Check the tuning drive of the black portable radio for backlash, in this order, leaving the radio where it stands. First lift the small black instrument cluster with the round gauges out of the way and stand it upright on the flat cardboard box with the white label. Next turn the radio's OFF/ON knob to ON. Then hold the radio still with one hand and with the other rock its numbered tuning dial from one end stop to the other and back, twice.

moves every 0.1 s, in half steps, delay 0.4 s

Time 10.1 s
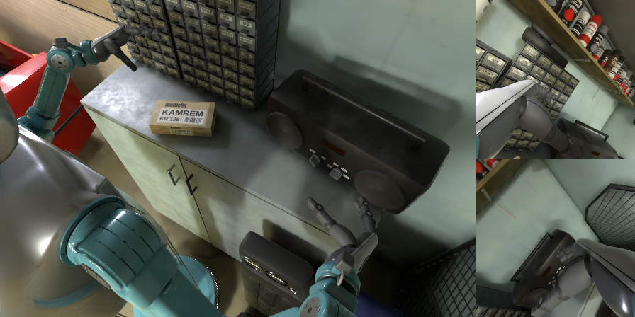C557 R541635307479516596592536514096t515488623i521606624m504606625e484677250 L433628415590514459457521412096t515512623i521394624m504394625e335679385

hold
R498510499498498499500
R494524498497494495500
R490548497493486489500
R485572493488480486500
R483590492487476482500
R481600492485474480500
R481606495483472479500
R480608497483472476500
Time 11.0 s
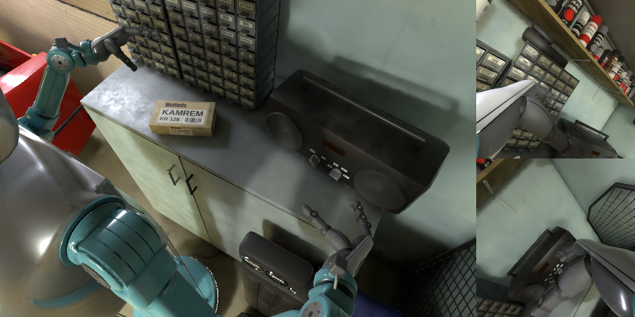C557 R539645306472523593593531520096t515488623i521606624m504606625e479679250 L433628415590514459457521412096t515512623i521394624m504394625e335679385

R481602498485470477500
R484596497485470477500
R487588497486472476500
R487584500489472476500
R487582500489470476500e498504506
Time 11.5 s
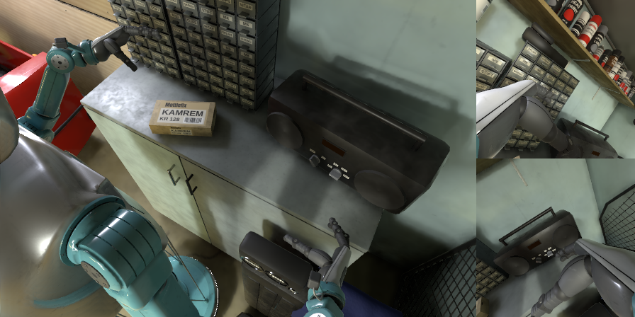C557 R533673305456542580590517541096t515488623i521606624m504606625e469683250 L433628415590514459457521412096t515512623i521394624m504394625e335679385

R489580501488470477500e502502507
R489580501488472477500
R488580503487472474500
R488580503487470474500
R488580503489470476500
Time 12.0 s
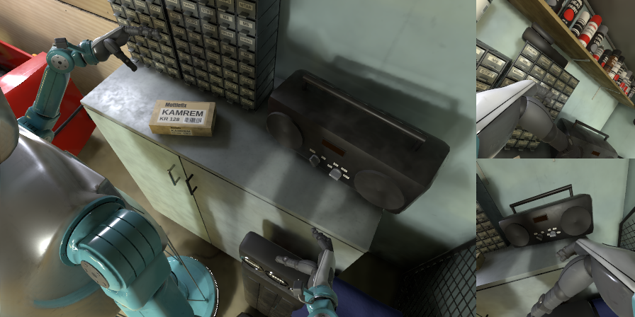C557 R530696304448559561578504562096t515488623i521606624m504606625e468684251 L433628415590514459457521412096t515512623i521394624m504394625e335679385

R490574502490474477500
R492562504492478481500
R493544502493484487500
R496526502496490492500
R498514499498496496500
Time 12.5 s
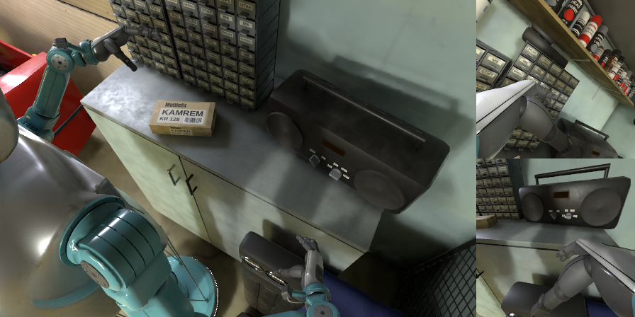C557 R527718304449576541559496580096t515488623i521606624m504606625e469684252 L433628415590514459457521412096t515512623i521394624m504394625e335679385

R500504500
hold
hold
R499502502
R495518506
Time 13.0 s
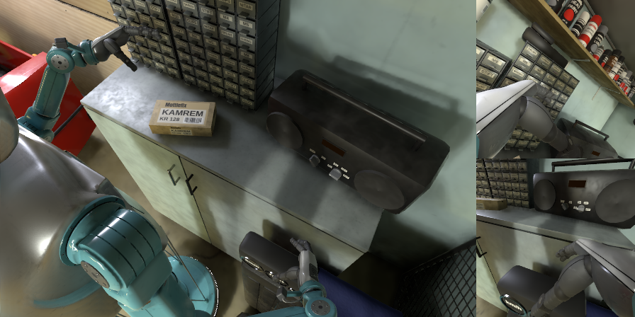C557 R526725304452580535552494585096t515488623i521606624m504606625e469684252 L433628415590514459457521412096t515512623i521394624m504394625e335679385

R490536512500498500500
R486552517
R484560520498498499500
R482560519
R482556516
R482548513500500500500
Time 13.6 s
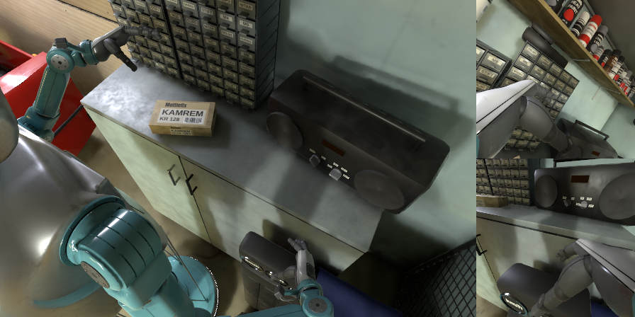C557 R524732306451580534551495586096t515488623i521606624m504606625e469685255 L433628415590514459457521412096t515512623i521394624m504394625e335679385

R486536512
R492520507
hold
hold
Rt500502501i500498501m500497500
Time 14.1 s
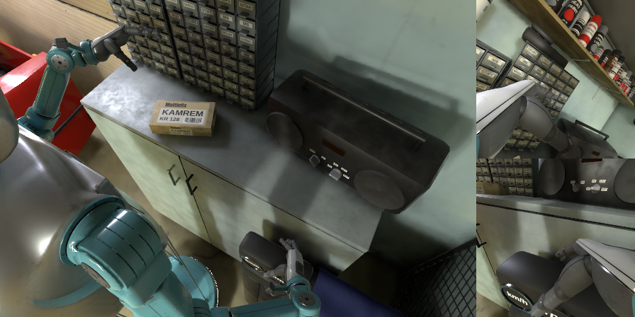C557 R519745310451581534551495586096t515488623i521606624m504606625e467687259 L433628415590514459457521412096t515512623i521394624m504394625e335679385

Rt500505501i500495501m500495500
Rt500504501m500495500
Rt500506500i500494500m500495500
Rt500506500i500495500m500495500
Rt500506500i500495500m500495500
Rt500506500i500501500m500495500
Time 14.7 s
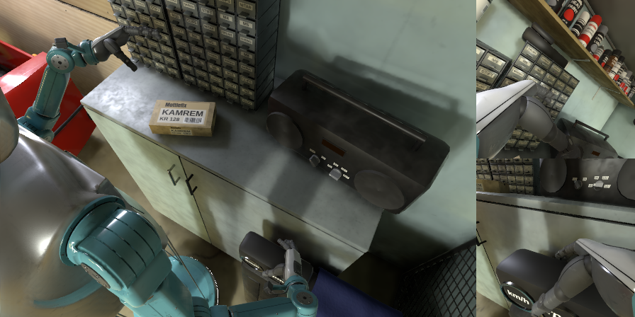C557 R519746310451581533551495586094t515492624i521601625m504602625e467687260 L433628415590514459457521412096t515512623i521394624m504394625e335679385

Rt500506500m500495500
Rt500506501i500494501m500499500
Rt500517501i500485501m500495500
R500500500t501528500i499479501m500490500
Rt501532499i499479501m500489500
Rt501532498i499479501m500489500
hold
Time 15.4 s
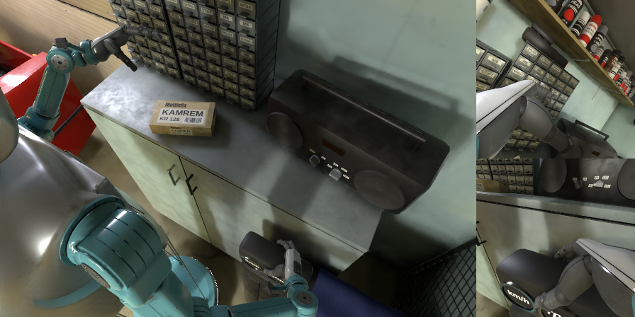C557 R519746310451581533551495586080t515500624i521595625m504596625e467687260 L433628415590514459457521412096t515512623i521394624m504394625e335679385

hold
R500482500i500478501
R499460502
R497426507
R491394511e475500483
R482382516t506532498e476500486
R476384524500498500500e483498486
R473386527502496501500e492496488
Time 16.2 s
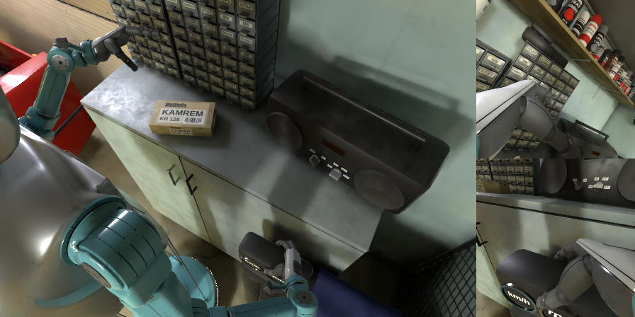C557 R519742311451581533551495586079t512501624i521595625m504595626e465687257 L433628415590514459457521412096t515512623i521394624m504394625e335679385

R472386529503494500500e502496491
R469388529
R468392531500496500500
R466394536502496501500
R462398544502494501500t506532498i499479500m500489499
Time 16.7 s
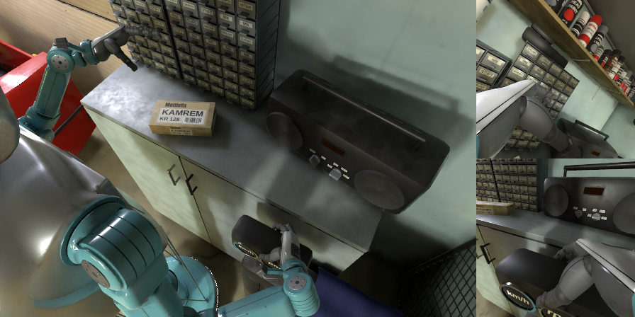C557 R513713316451581533550495587079t514501624i521595625m504595626e461687254 L433628415590514459457521412096t515512623i521394624m504394625e335679385

R456406552
R451414561502496501500e536506534
R445424569502494501500e541506545
R444432576501494498500e556492529
R443442580500492500500e562488534
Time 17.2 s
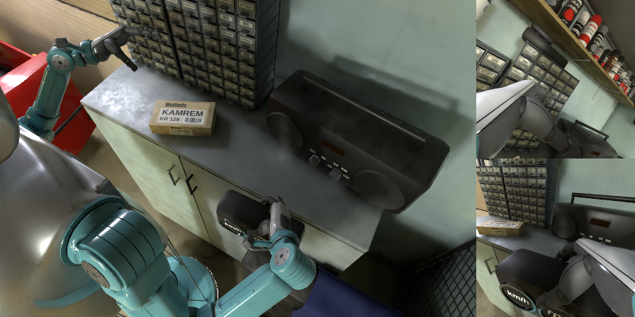C557 R503686326450581530546495589079t514501624i520595625m504595626e468686256 L433628415590514459457521412096t515512623i521394624m504394625e335679385

R441452583502488501500e556492558
R440460588502486501500e546498580
R437466591502486501500
R438472594502488501500
R438478594503488500500
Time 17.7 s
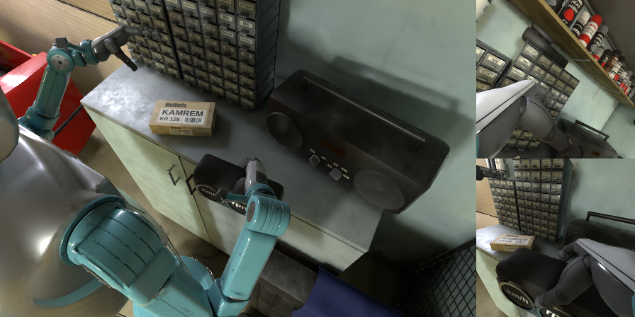C557 R488670345448581527540496592079t515501625i520595625m503595626e481684268 L433628415590514459457521412096t515512623i521394624m504394625e335678385

R438482594503488500500e496494597
R436486595503486500500e485492598
R437488598503486500500t503532498
R438490599502486501500
R440490598502488501500e501470575
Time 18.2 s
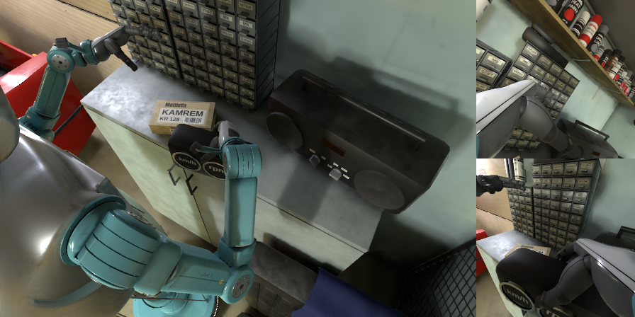C557 R471664368445581520528496596079t515501625i520595625m503595626e487682292 L433628415590514459457521412096t515512623i521394624m504394625e335679385

R440492598503488500500e523456567
R444494596503488500500e531446563
R449494592503488500500e527442563
R459496583e520444555
R466498571502498501500e513452544
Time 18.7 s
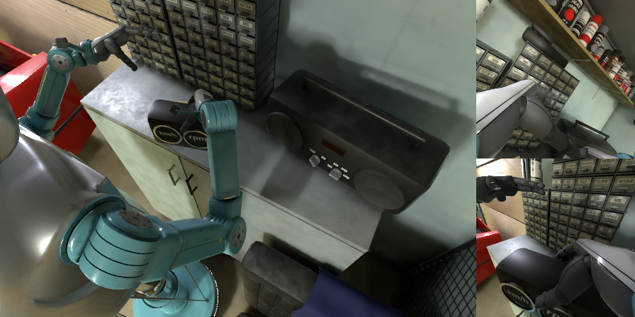C557 R455663393442581513516496599079t515501625i520595625m503595626e486675314 L433628415590514459457521412096t515512623i521394624m504394625e335679385

R473502566e509454540
R478504562e503458538
R493508553e497472529
R501510540e492486519
R505504522e494494508
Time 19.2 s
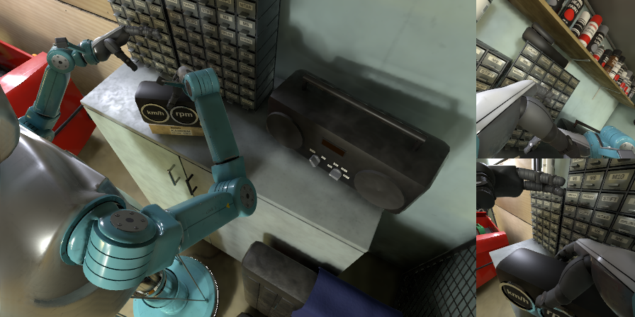C557 R443664414442581508508496600079t515501625i520595625m503595626e490662328 L433628415590514459457521412096t515512623i521394624m504394625e335679385

Re497496503
hold
hold
hold
hold
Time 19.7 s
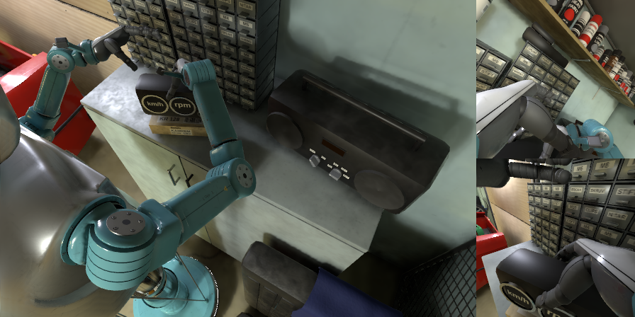C557 R441668425441581508509496600079t514501624i520595625m503595626e489658332 L433628415590514459457521412096t515512623i521394624m504394625e335679385

R500492500
hold
R500492500501500498500
hold
hold
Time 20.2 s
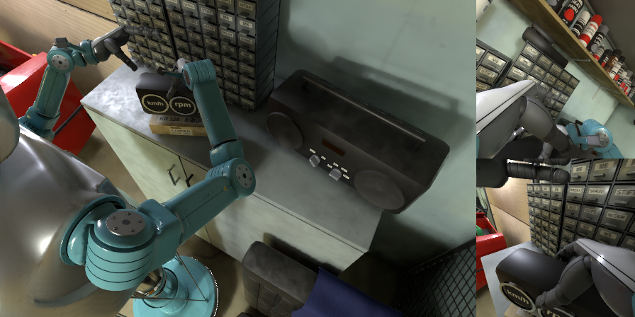C557 R441667425441580509509495599079t514501624i520595625m503595626e489658332 L433628415590514459457521412096t515512623i521394624m504394625e335679385

hold
R500506497
R500518497
R503526497
R501526498t502524500i500484501m501492500
Rt501508501i500495501m500497500
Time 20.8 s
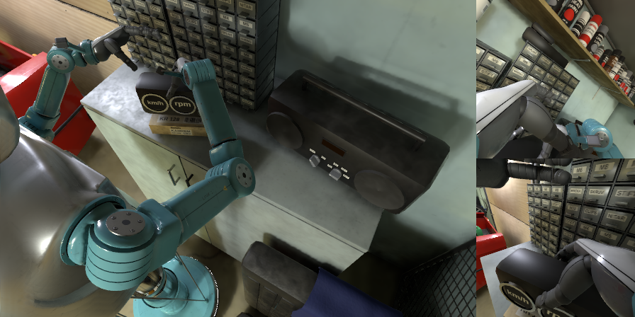C557 R441667425442581509509495599079t514501625i520595625m503595626e489658332 L433628415590514459457521412096t515512623i521394624m504394625e335679385

R501502498t500499500i500501500m500501500
Rt500499500i500501500m500501500
Rt500499500i500502500m500502500
Rt500499500i500502500m500502500
Rt500494500i500505500m500506500
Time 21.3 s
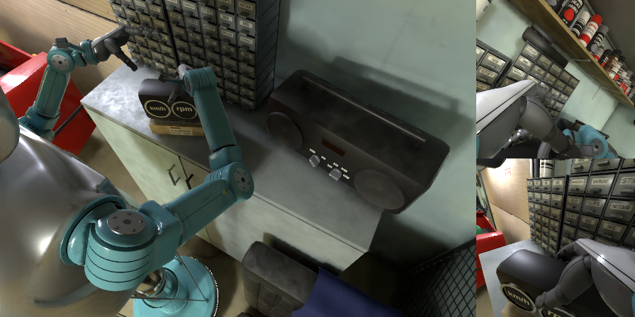C557 R441673425442581509509495599081t514499624i520596625m503595626e488660331 L433628415590514459457521412096t515512623i521394624m504394625e335679385

Rt501490499i501507499m501509500
Ri501506499
hold
hold
hold
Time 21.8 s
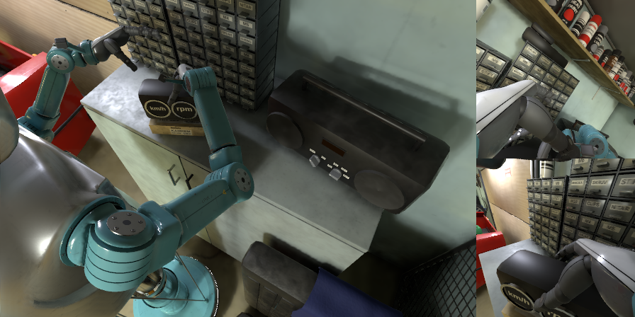C557 R441673425442581510509495599096t514492624i520603625m503603626e488660331 L433628415590514459457521412096t515512623i521394624m504394625e335679385

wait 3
R500498500
hold
hold
R500498500
hold
R500498500
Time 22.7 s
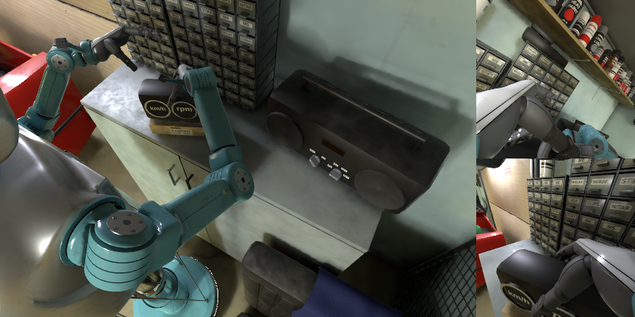C557 R441673425442581509509495599096t515488623i521606624m504606626e488660331 L433628415590514459457521412096t515512623i521394624m504394625e335679385

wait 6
R500502500
hold
hold
hold
R503480500
R508460496
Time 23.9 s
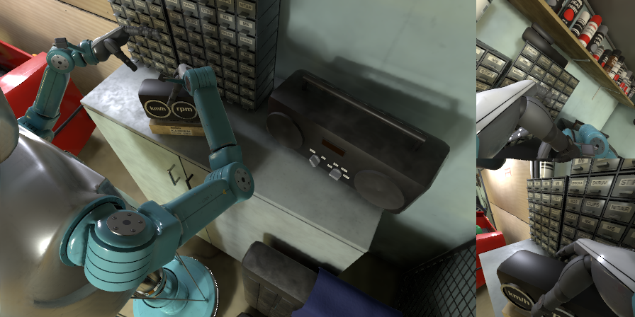C557 R441673425442581509509495599096t515488623i521606624m504606626e488660331 L433628415590514459457521412096t515512623i521394624m504394625e335679385

R527442486
R546436475501500498500t500501500i500499500m500499499
R563438463503496487500
R571450457506492474500t500501501i500498501m500498500
R573456454508490465500
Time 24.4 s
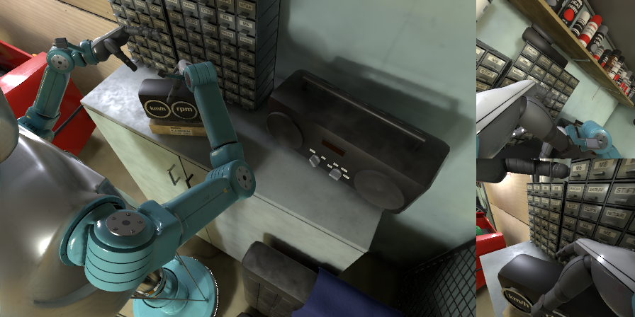C557 R443666424442581509509495599096t515488623i521606624m504606626e491658331 L433628415590514459457521412096t515512623i521394624m504394625e335679385

R572462452509490463500t500502501i500498501m500498501
R574470449509490463500m500499500
R578482447506492464500t500502501i500498501m500498500
R578496447506492464500t500504501i500497501
R577508446507490462500t500502500i500499500m500498500e543486434
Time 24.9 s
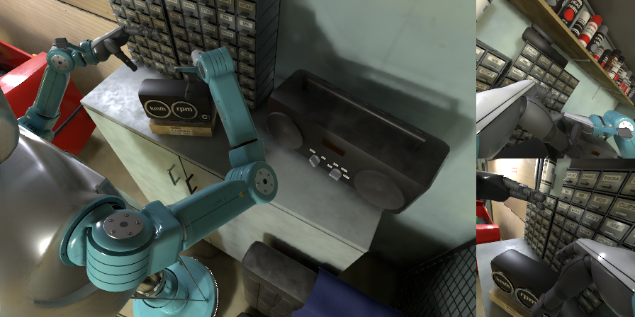C557 R462653413461591512501487599096t515490624i521604625m504604625e504649324 L433628415590514459457521412096t515512623i521394624m504394625e335679385

R574520446509490463500t500503501m500499500e539490426
R573526448508490465500t500507502i500497501m500498500
R568530450508490465500t500501500i500501499 L507504498504500501500
R565532455508490465500t500503500m500498500 L517508498507500503500
R558534457509488466500t500496499i501505499 L534514496515500507500
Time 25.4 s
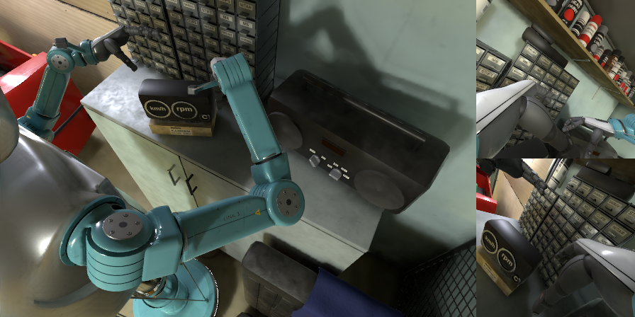C557 R484653399493598518488481597091t515493624i521599626m504601625e515645308 L433628415590514459457521412096t515512623i521394624m504394625e335678385

R555534460512486466500t500499499i501503498m500498500 L551520494524500509500
R553534460512486466500 L563526492532498511500
R551536462509486466500m500498500 L572530491536498513500
R551538462509486466500 L576532489537498514500
R551538462511486468500t500501500i500504498m500498500 L576532489537498514500
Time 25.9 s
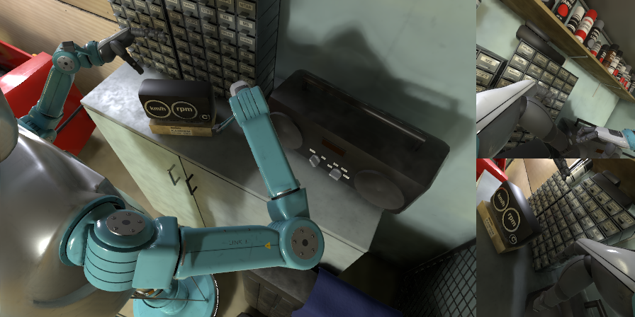C557 R502661387521594528471479593088t515495625i521598627m504599625e520645287 L439631414589522461455529415096t515512623i521394624m504394625e339678387

R551540462512486466500t500502500i500508498m500499500 L576532489537498514500
R551540462512486466500t500508501i500504499m500498500 L576532489536500513500
R551542462511486468500t500501500i500503499m500499500 L576534489536500513500
R551542462509486466500t499500500i500499499m500498500 L574534488536498513500
R550544463510486465500i500498499m500499500 L575532486537498514500e548482510
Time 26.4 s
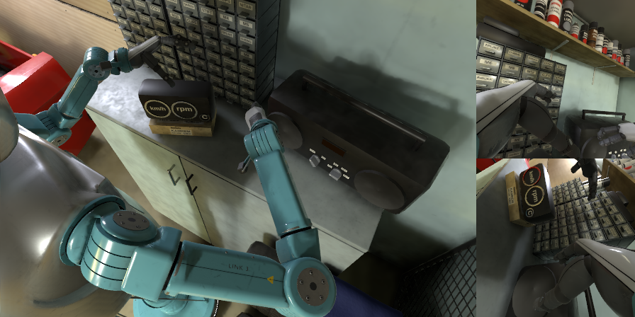C557 R516670378544580541453482586084t516497624i521597627m504597625e521641267 L459640412585545473452549428096t515512623i521394624m504394625e352677389

R550544463512486466500t500500499i500497500m500498500 L578532486537498514500e548476513
R550544463511486468500t500501500i500496500m500499500 L582536487537498514500
R550544463511486468500t500504500i500498500m500498500 L587540485536498513500
R550546463512486466500t500501500m500499500 L589542482536500513500
R550548463512486466500t500501500 L590540480536500513500
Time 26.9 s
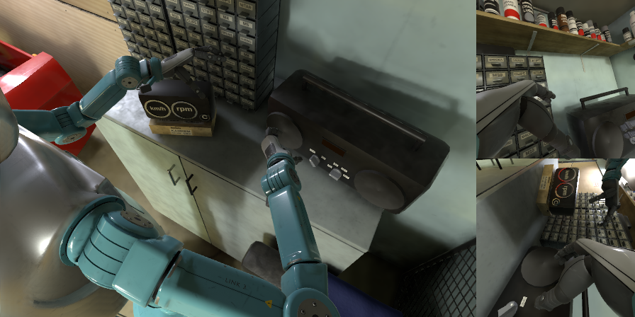C557 R530681368560558555438490578081t515499625i521597626m504594625e519635254 L479650410578561492444564447096t515512623i521394624m504394625e365673391

R547544464511488468500t500505500i500496500m500498500 L585536481534498512500e567472484
R542538470508490471500t500499500i500499500m500499500 L575534483531498509500e557466492
R530528478506492479500t500499500i500498500 L554526487522500508500e542468498
R517518488504496488500 L535516492513500506500e528474500
R511510493501498493500 L515508497e513486500
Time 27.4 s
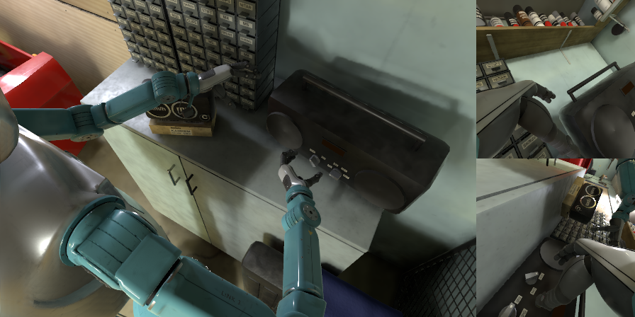C557 R544691359565533568427503568075t515503624i521594626m504593625e512644247 L502661406570570514436570469096t515512623i521394624m504394625e384667387

R507506495501498496500 L503504500502500501500
hold
hold
hold
Rt505502501i500503499
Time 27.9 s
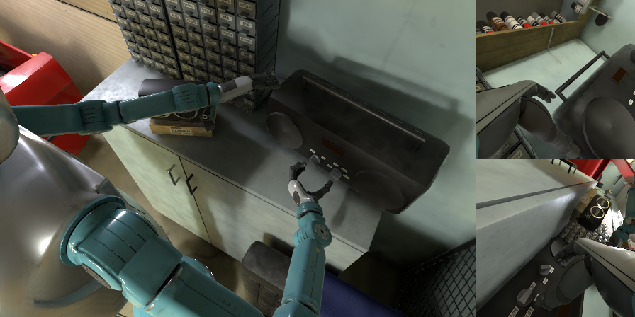C557 R549696356565523573424510565075t515502625i521592626m504592625e510649247 L511665404567571523433571477096t515512623i521394624m504394625e390661387

Rt532520499i501514497m500509500
Rt553546487i503533487m500528498
Rt549569468i505539479m500550485
Rt515576455i504531479m500543482
Rt486559462i503518485m500525485
Rt480532479i501510491m500510491
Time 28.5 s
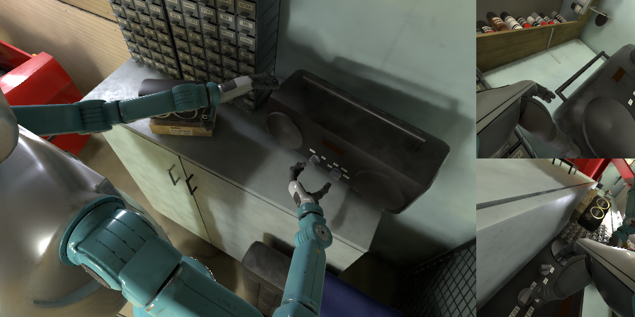C557 R549696356565523573424509565070t549521623i522609621m504604626e509649247 L510665404567571523433571477096t515512623i521394624m504394625e390661387

Rt488511493i501503497m500503497
Rt497497506i501493507m500477514
Rt493489513i502485514m501420514
Rt486483516i502474519m501397474
Rt478482511m501425445
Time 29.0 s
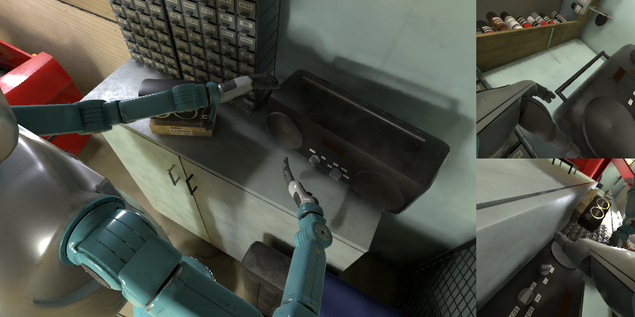C557 R549696356565523573424509565029t558602575i527643598m504649606e510649247 L510665404567571522433571477096t515512623i521394624m504394625e390661387

Rt482487507m501472451
Rt491493502i500492504
Rt497497500m500500493
Rt500498500m500501495
R506502505m500501496 L504506501
